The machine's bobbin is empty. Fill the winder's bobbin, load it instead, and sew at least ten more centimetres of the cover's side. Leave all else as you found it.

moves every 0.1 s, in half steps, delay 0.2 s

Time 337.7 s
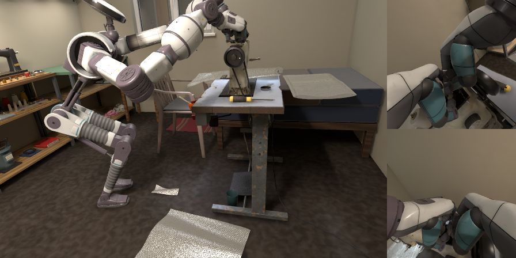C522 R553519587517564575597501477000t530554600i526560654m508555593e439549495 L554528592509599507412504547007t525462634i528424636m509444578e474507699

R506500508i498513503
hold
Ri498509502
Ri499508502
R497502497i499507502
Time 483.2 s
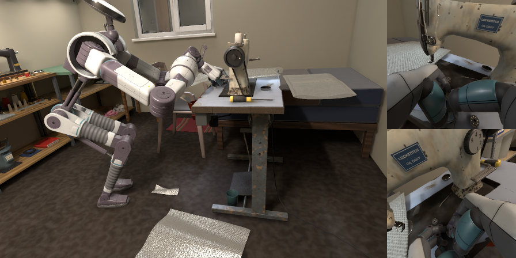C522 R537585639546568557550533420000t529555600i526559653m508555593e458580532 L537591642524574438406501465007t525462633i527424635m509444578e434598751

hold
R502502499i499504501
hold
Lt501491497
Rt500501500
hold
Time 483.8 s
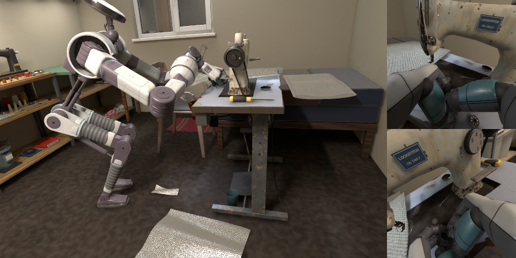C522 R537585639546568557550533420000t529554600i526559653m508555593e458580532 L537591642524574438406501465007t525462633i527424635m509444578e434598751

hold
R503502497
R505502497
Ri499505501
hold
Ri499506502
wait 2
R500504500i499506502
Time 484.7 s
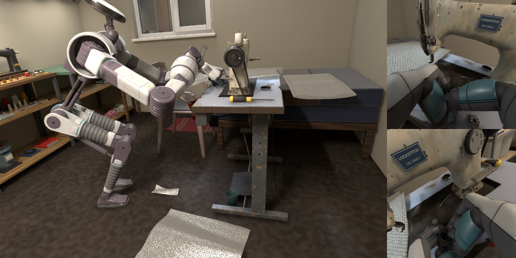C522 R537585639546568557550533420000t529554600i526559653m508555593e458580532 L537591642524574438406501465007t525462633i527424635m509444578e434598751

R497506503
hold
Ri499506502 Lt500493498i501507497
Lt500495499i501505498
Lt500496499i501504498
Ri499505501 Lt500495498i501505497
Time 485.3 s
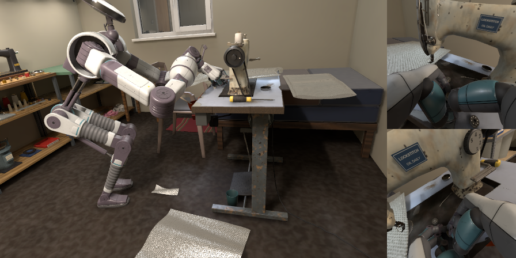C522 R537585639546568557550533420000t529555600i526560654m508555593e458581532 L537591642524574438406501465008t525463634i527424635m509444578e434598751

Ri499504501 Lt500493498i501507497
R499508504i498506502 Lt500496499i500505498
R499510504i498509502 Lt500495498i501505498
Ri498507502 Li501506497
Ri498508502 Lt500496499i501505498
Ri499503501
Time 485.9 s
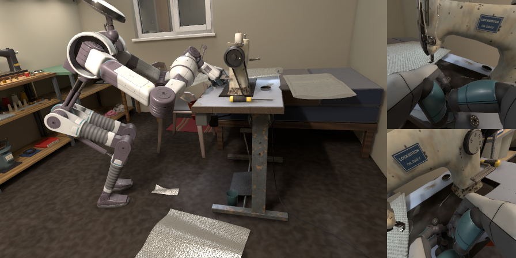C522 R537585639546568557550533420000t530555600i526561654m508555593e458581532 L537591642524574438406501465008t525462633i526424635m509444578e434598751

Ri498508502
Ri499502500
R497512505i498508502
R496512507i499500500
Ri500498500
Ri500496499
Ri501495498 Lt501495498
Ri500499499 Lt501494498i501506498
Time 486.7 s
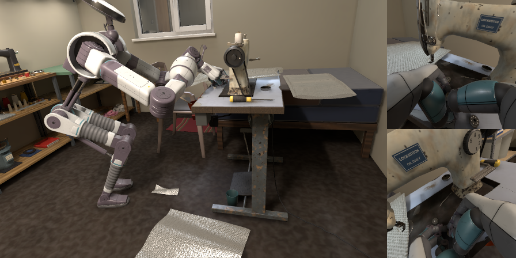C522 R537585639547568557550533420000t530555600i526561654m508555593e458581532 L537591642524574438406501465008t525463633i527424635m509444578e434598751

Ri500498499 Lt500492498i501507497
R496510507i500499500 Lt501490497i502509496
R494510509i501492497 Lt501489496i502510495
R493510511i500495498
Ri501493497 Lt501490496
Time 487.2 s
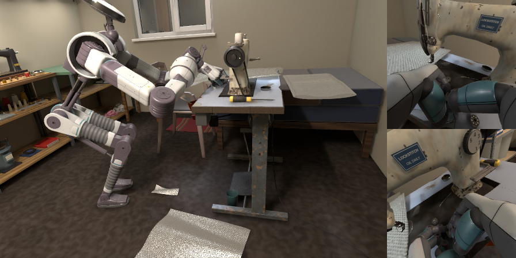C522 R537585639547568557550533420000t530555600i526560653m508555593e458581532 L537591642524574438406501465007t525462633i527425634m509444578e434598751

Ri501492497
hold
Ri502490496 Lt501489496
Ri502488495
R493510511i502487494
R493508513i502486494
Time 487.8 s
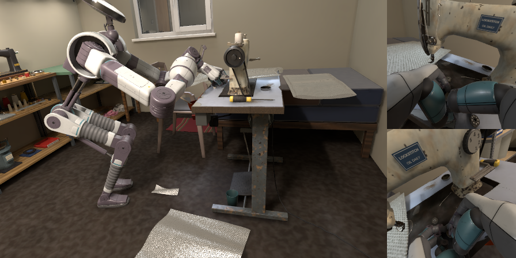C522 R537586639547568557550533420000t530555600i526558653m508555593e458581533 L537591642524574437406501465007t524463633i527425634m509444578e433598751

R491508512
Ri501486493 Lt503488496
Ri497494497
Ri498498499
Ri498502501
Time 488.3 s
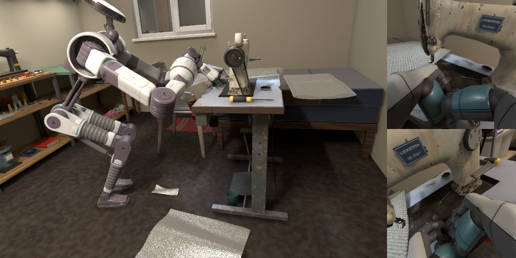C522 R535587641546568557550533420000t529554600i529549649m508555593e458582534 L537591642524574437406501465007t525463633i527425634m509444578e434598751

R500500500t501501500i498504502 Lt501489496
R500496500i497505502
R500492500i497505501 Lt501491497i501508497
R502490500i498504501 Lt501494499i501505499
R502486500i498503501 Lt501495499i501503499
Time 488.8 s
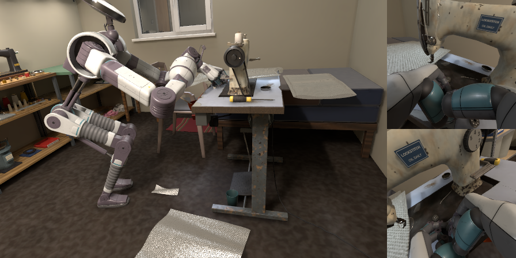C522 R535586641546568557550533420000t530554600i527554651m508555593e458582534 L537591642524574437406501465008t525463633i527425634m509444578e434598751

R500486500i499503502e508488502 Lt501494498i501505498
R500490502i499502501 Lt500493497
Ri500501501 Lt501492497i501507497
Ri500499500 Lt501491497i501508497
Ri500499500 Lt501490497i501509496
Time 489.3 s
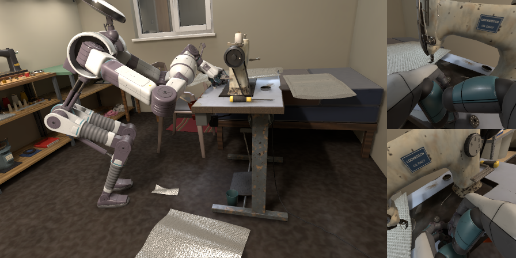C522 R535583641546568557550533420000t530555600i526560654m508555593e459580534 L537591642524574438406501465008t525463633i527424635m509444578e434598751

Ri500499500 Lt501489496
R499498496
R496484481 Lt500493498i501506498
R486468464 Lt500494498i501505498
R460458453493490502500i500499500e485470451 Lt500493498i501506498
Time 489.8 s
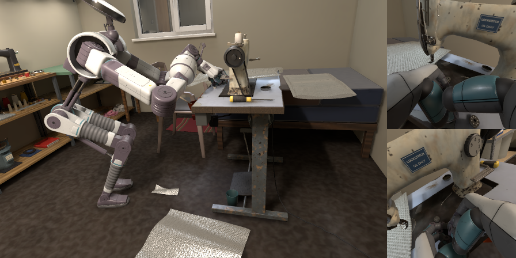C522 R535581639546568557550533420000t530555600i526560654m508555593e459580533 L537591642524574438406501465008t525463633i527424635m509444578e434598751

R431460455485480503500e481462440 Lt500492497i501507497
R419464462479472503500i500499500e479458440 Lt500491497i501508497
R419472470476468505500e482460446 Lt501490497i502509496
R430476475476464505500
R442482478479464503500 Lt501492497i501507497
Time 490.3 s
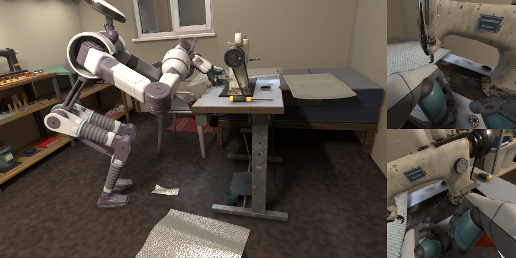C522 R519573630535576555563524426000t530555600i526560654m508555593e455571520 L537591642524574438406501465007t525462633i527424635m509444578e434598751

R457486483479464503500 Li501508496
R472490489479464503500 Lt501491497i501509496
R491496496479464501500
R506500501482464500500e496474483 Lt501492497i501508497
R523508506482464500500 Lt501491497i502509496
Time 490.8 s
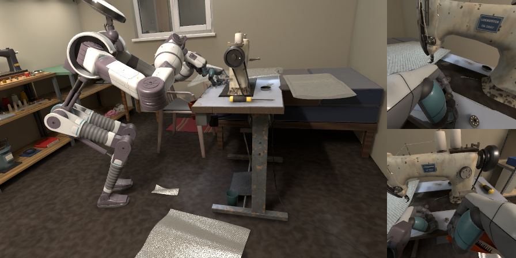C522 R508570626518586547583513445000t530555600i526559654m508555593e451564512 L537591642524574438406501465007t525462633i527424635m509444578e434598751

R539510509484464498500
R544514513486470497500
R542514512490478498500
R527508508495488497500
hold
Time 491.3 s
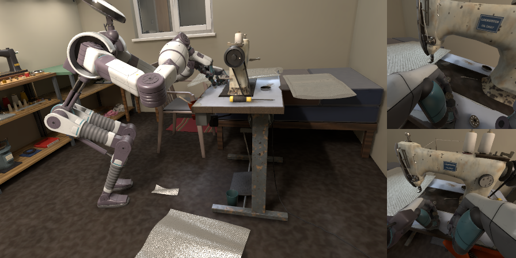C522 R516573628507592538595506468000t530555600i526559654m508555593e453561512 L537591642524574438406501465007t525462633i527424635m509444578e434598751

R502500500
hold
Lt500494498i500506498
Rt499500503i499503501 Lt500496499i500505498
Rt498498521i497520505
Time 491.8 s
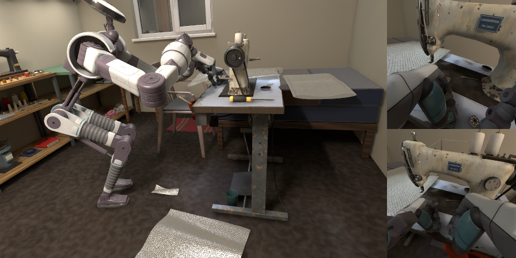C522 R518573628508592538595505470000t530555600i526560654m508555593e453561512 L537591642524574438406501465008t525462633i526424635m509444578e434598751

Rt495477546i496544505 Lt501495498
Rt493443548i497554500
Rt494440528i499547495
Rt497458505
Rt499482497i500511497
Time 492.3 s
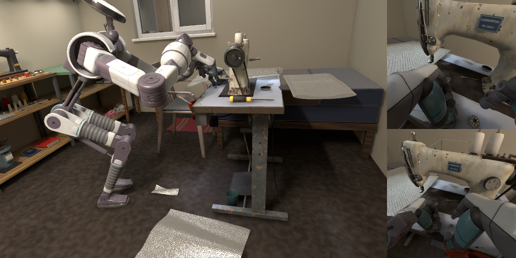C522 R518573628508592538595505470061t523505655i522618656m508555593e453561512 L537591642524574438406501465008t525463633i526424635m509444578e434598751

Rt500493498
hold
R506502501498496501500t500505501i500497501 Lt500493498i501506497
R519508505496488501500t500510501i500494502 Li501507497
R522510503490480500500t500512501i500491502e502488499 Lt500491497i501508497
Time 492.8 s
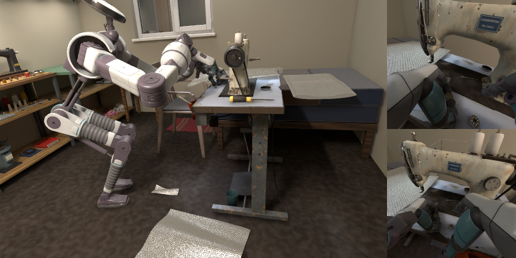C522 R518573628506593537596505472080t522491653i522627653m508555593e453561512 L537591642524574438406501465008t525463633i527424635m509444578e434598751

R509510496486472499500t500511500i500490501 Lt501490496i502509496
R494504490482468498500t500510500i500490500
R490506489482468498500t499510499i499491499
R496504493482466496500t500509498i500491499
R501506494482466496500t501510493i500490497 Lt500494498i500506497
